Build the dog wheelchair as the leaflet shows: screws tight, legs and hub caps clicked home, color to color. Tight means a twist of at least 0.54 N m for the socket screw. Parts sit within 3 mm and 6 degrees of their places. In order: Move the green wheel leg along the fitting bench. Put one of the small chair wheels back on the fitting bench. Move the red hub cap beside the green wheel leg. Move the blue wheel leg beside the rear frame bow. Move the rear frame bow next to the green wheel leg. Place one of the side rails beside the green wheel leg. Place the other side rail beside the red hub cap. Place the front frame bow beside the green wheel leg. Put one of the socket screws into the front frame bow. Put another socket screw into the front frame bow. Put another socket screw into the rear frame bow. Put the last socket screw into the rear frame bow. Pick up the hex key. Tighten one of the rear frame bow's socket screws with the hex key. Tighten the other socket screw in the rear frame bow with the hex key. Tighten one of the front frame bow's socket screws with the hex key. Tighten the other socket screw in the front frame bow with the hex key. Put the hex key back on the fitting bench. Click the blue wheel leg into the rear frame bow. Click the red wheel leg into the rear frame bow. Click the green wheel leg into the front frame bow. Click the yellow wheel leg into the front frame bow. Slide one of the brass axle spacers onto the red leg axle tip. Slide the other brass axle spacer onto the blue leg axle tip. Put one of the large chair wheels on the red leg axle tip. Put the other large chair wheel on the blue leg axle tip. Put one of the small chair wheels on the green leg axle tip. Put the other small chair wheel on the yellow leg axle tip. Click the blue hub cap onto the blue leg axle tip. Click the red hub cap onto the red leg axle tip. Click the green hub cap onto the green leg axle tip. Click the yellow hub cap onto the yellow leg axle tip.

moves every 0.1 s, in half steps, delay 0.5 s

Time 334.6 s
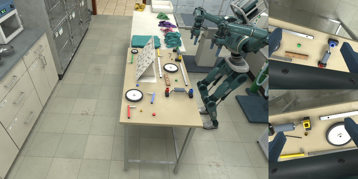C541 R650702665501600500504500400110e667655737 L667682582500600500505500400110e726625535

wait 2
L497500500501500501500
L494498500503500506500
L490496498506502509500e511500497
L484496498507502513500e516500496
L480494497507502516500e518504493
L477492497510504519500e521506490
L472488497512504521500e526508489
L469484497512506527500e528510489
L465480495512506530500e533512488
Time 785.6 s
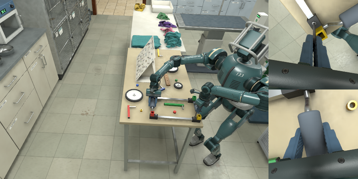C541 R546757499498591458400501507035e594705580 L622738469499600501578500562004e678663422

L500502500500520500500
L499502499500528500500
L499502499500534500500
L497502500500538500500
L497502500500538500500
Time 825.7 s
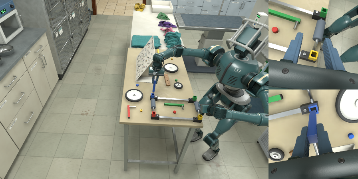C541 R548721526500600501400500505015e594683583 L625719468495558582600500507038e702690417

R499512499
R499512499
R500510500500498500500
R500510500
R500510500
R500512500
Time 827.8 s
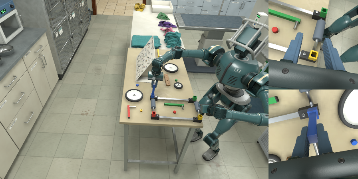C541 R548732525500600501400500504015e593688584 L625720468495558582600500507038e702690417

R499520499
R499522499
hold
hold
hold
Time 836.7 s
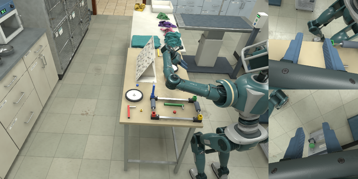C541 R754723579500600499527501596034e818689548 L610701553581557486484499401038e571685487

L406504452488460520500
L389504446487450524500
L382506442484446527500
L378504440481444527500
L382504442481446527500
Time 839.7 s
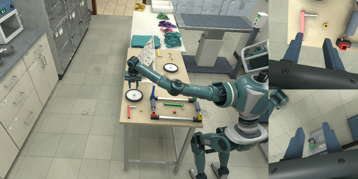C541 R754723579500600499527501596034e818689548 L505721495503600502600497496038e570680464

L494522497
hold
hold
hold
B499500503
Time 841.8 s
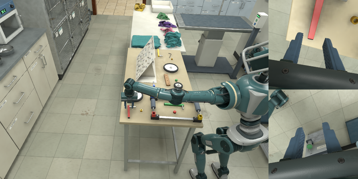C541 R749723580501600499521501598034e815689553 L501749479500600499600500506038e572689454

L500534500
L500520500
hold
hold
L500500500500500500462
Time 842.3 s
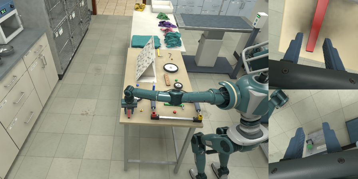C541 R749723580501600499521501598034e815689553 L501761479500600498600500507038e571692457

hold
hold
hold
hold
hold
hold
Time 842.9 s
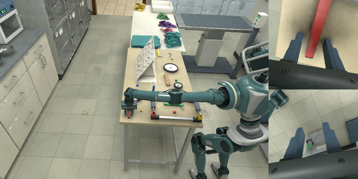C541 R749723580501600499521501598034e815689553 L501763479500600498600500507033e571692457

hold
R496486510 L500480500
R493470521 L500462500
R490454532 L500458500
R487444541e467474529 L500464500
R484440544e470460524 L500480500
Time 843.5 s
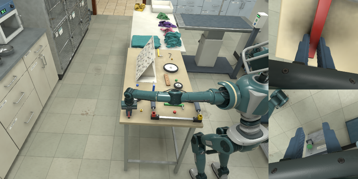C541 R749723580501600499521501598034e815689553 L501763479500600498600500507015e571692457

R485442542e469452519 L500494500
R490454532e477458511
R493470521e483466505
R496484513
hold
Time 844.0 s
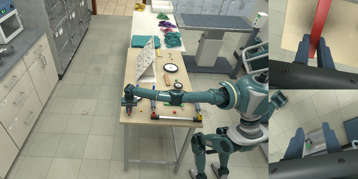C541 R746711589500600499521501598034e808683559 L501755479500600499600500507015e572690455

hold
hold
hold
R483502497494506503500e490488504 L504478510
R462504495486510505500e477480511 L507452521
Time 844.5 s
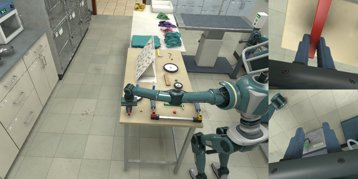C541 R744704595501600499521501598034e804676561 L501755479500600498600500507015e572691455

R442506495479516507500e461484524 L509424535
R425508492472522508500e449494533 L514406545
R407512490466526514500e440498536 L520396555
R397510492463530516503 L529398558
R391510491463532519500 L546412564
R388508491463530522500 L563430570
R388508491464530524500 L578450575
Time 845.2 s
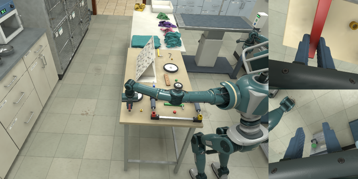C541 R735704594496599487530513594034e797673566 L503743484500600499600500507015e572686456

R390506493466530525500 L592462580
R404504496471528525500 L598470581
R419504497477524522500 L599472582
R438504499483518517500 L604472583
R458502499489512511500 L601472583
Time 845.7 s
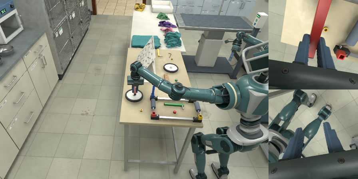C541 R706707591473587459549549572037e780677574 L515720502500600498600500508015e572681457

R479500501494506508500 L601472583
R494500500 L602474582503502497500
L605484576506506497500
L609492569510512499500
L617506560517518497500
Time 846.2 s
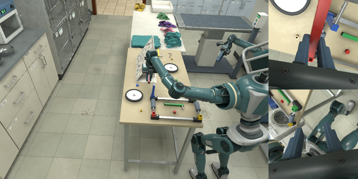C541 R683708590448568449551573546037e773684577 L543710527499600498600501508015e573677462

L620520551523524497500
L622528546526528495500e499504499
L627530544527532493500e500502503
L630530541527532493500e501502513
L628530540526532492500e501504521
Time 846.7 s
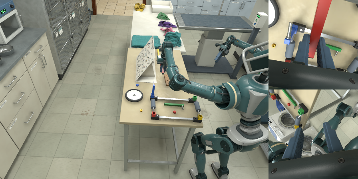C541 R683708590446567449549574545037e773685577 L569706545499600504600501501015e574673471

L627530541526532489500e502502528
L630530541526532489500e505500537
L631528540526532489500e509500547
L631528540526532486500e512504555
L631528540523532483500e515506561
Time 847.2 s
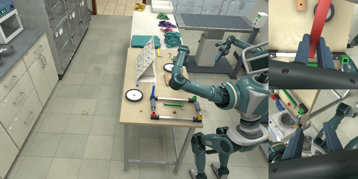C541 R683708590446567449549574545037e773684577 L602714557507597525597500475015e574673474

L630528539523532483500e522512571
L621526536520530483500e523516570
L611522531519526485500e525516565
L585516524516520487500e523510550
L559512518510514490500
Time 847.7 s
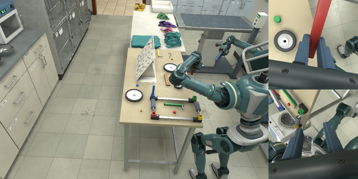C541 R683708590446567449549574545037e773684577 L637721568526587541585500448015e577673488

L530506510506508494500
hold
hold
hold
hold
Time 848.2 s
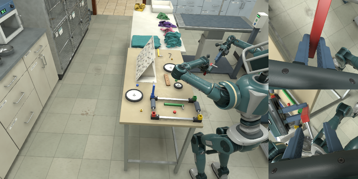C541 R683708590446567449549574545037e773685577 L665727576545576546571500430015e583676503

hold
L499500501
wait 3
B499498500
B497492500
L500500500 B494485500
B492477500
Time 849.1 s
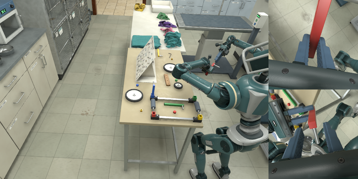C541 R683708590446567449549574545037e773685577 L667728577548575546569500428015e584677504

B490472499
B489469499
B488469500
B489472500
B491477500
B494483500
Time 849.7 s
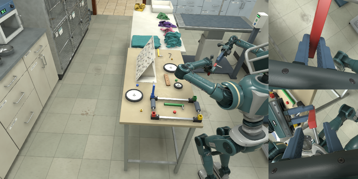C541 R690708590446567449550574545037e783685577 L675728577548575546569500428015e593677504

B497491500
B499498501
B499502506
B499504513
B498505521
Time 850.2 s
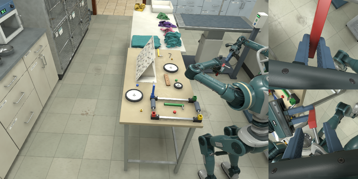C541 R707708590446567449549574545037e798685576 L691728576548575546569500428015e608677503

B497506528
B495507534
B494508540
B494510547
B494511553
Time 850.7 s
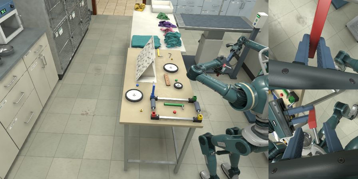C541 R704708588448567447548574546037e794685578 L689728574546575547571500430015e607677498

B493512559
B491514563
B491515568
B490516572
B490516575
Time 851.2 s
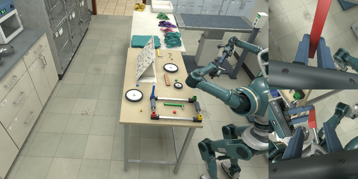C541 R684708579456567440541574553037e772685582 L671728563539575554581500441015e600677473

B490516578
B489517581
B489518583
B489518584
B489518584
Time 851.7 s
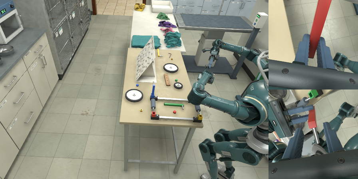C541 R653708556473567431526574562037e736685581 L644728537524575562593500463015e599677431

B488518585
B488517584
B489517583
B489517580
B490517578
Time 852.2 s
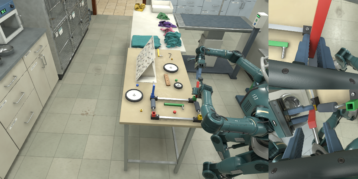C541 R624708518495567426506574567037e696685567 L622728498504575566600500494015e611677383

B490516576
B491515572
B491515568
B492514564
B492513559
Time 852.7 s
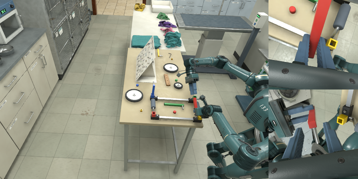C541 R608708469520567429483574565037e662685543 L612728449482575564596500527015e637677341

B493511553
B494510548
B495509541
B495508535
B496506528
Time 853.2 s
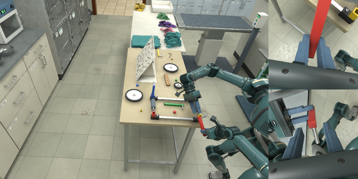C541 R607708434536567435469574559037e641685515 L615728415467575558587500549015e667677314

B498505522
B499503514
B499501507
B505499502
B518495500
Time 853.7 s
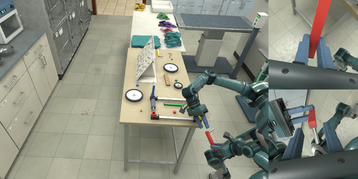C541 R611708408546567442459574553037e632685497 L623728392458575552578500563015e688677302

B533492500
R494504500501500499500 B542489500
R497502500 B542489500
B532491500
B516496500
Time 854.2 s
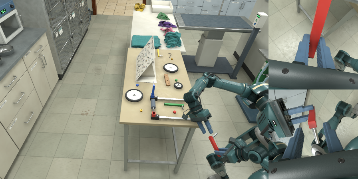C541 R611708405548567443458574552037e627685494 L623727388456575550576501565015e689677300

hold
hold
hold
hold
hold
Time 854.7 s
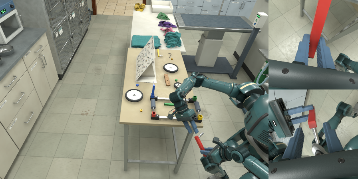C541 R589709404548567444458574553037e609684494 L602728388457575550576500565015e670677300

hold
R511512489
R520524478499500501500
R523528475
R519524479
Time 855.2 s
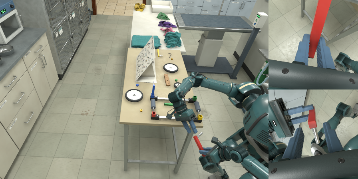C541 R591708404548567444458574553037e609684493 L603728388457575550576500565015e671677300

R517524480
R516522482
R509512489
hold
R500500500
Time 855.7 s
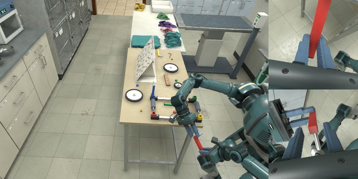C541 R595713400548567443457574552037e609687493 L603728388457575550576500565015e671677300

R500500500500500500463
hold
hold
hold
hold
hold
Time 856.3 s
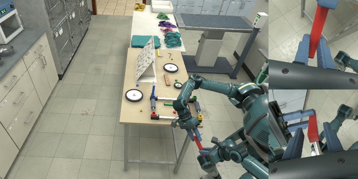C541 R597716397548567443457574552037e609688492 L603728388457575550576500565015e671677300

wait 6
R501500499 L500500500500500500508
hold
L500500500500500500512
hold
hold
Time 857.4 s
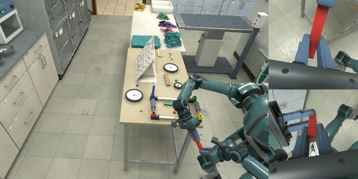C541 R597716397548567443457574552015e609688492 L603728388457575550576500565015e671677300

hold
L500500500500500500511
L501498499
L510486490
L520468478
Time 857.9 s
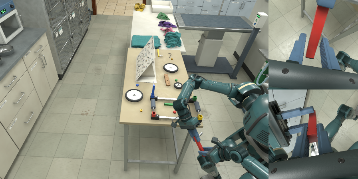C541 R597716397548567444457574552015e608688492 L603728388457575550576500565027e671677300

R493500513504506499500 L523458472
R480500531513516496500 L522460473
R464502552523530492500 L517474483
R455504566533542488500 L507488493
R449504574540550486500 L501498499
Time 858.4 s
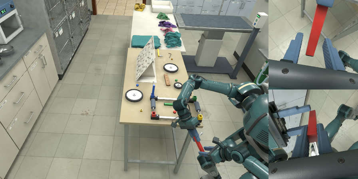C541 R597716397548567443457574552015e608688492 L605724385457575550576500565038e674676298

R445504578543556486500
R444504580543560486500
R445504578538560488500
R447502580537562489500e515466519
R448502578537564489500
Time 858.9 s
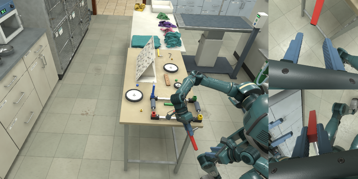C541 R588717411537577448483561578015e611683500 L609718382457575551576500565038e679675295

R448502578535566491500
R447504580533566493500
R447502580531568495500
R449502577530568496500
R451502576528568498500
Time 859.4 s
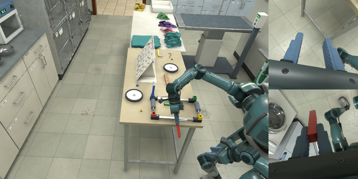C541 R572718435519591464544524586015e615674505 L609718382457575551576500565038e679675295

R451500576527568499500
R452502577524568499500
R452504574523564500500
R460508565518552502500
R470512549514538503500
